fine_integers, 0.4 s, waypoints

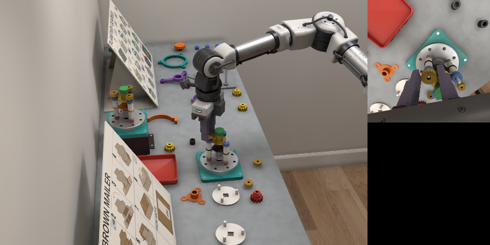R 707 -232 924, 0 0 -100, -58 -81 0, 29. Base. Camera 900 930 1740, -9 -83 -55, -99 12 -3
70686,-23178,92420,29878,-9647,28,2854,0,0,0

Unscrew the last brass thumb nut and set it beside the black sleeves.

70729,-23073,92450,30273,-8347,56,1542,-3,2,2
